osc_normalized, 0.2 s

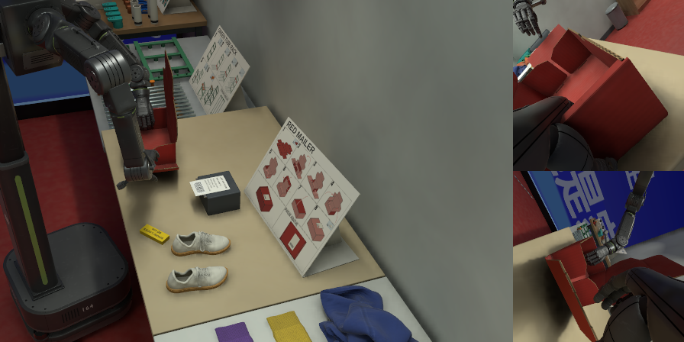R 227 -445 129, 50 17 -85, 20 93 31, 50, tips 12 8 104, 18 71 105, 4 71 105, -10 71 103, -23 73 92. L 380 -43 18, 4 0 -100, 37 93 1, 12, tips 14 -23 104, 18 -47 103, 4 -48 104, -10 -45 102, -24 -46 91. Base. Camera -369 -1810 1241, 47 64 -60, 82 -57 4

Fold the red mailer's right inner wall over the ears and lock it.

[0.001, -0.009, -0.037, 0.014, -0.008, 0.014, -0.24, 0.000, 0.000, 0.000, 0.000, 0.000, 0.000, 0.000, 0.000, 0.000, 0.000, 0.000, 0.000, 0.000, 0.000, 0.000, 0.000, 0.000, 0.000, 0.000, 0.000, 0.000, 1.00, 0.000, 0.000, 0.000, 0.000, 0.000, 0.000, 0.000, 0.000, 0.000, 0.000, 0.000, 0.000, 0.000, 0.000, 0.000, 0.000, 0.000, 0.000]
